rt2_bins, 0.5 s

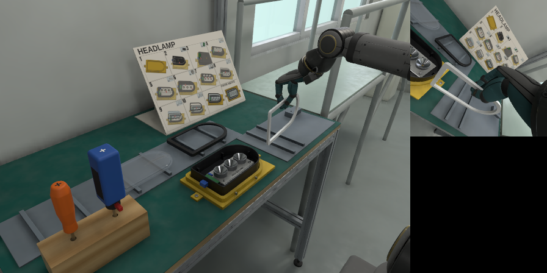R 474 -283 161, -1 -6 -100, 100 -8 0, 0, tips 14 39 103, 20 44 105, 5 39 103. Base. Camera 115 421 507, 59 -63 -51, -73 -69 1

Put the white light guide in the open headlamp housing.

0 125 101 102 129 127 116 255 128 128 128 128 128 128 128 128 128 128 128 128
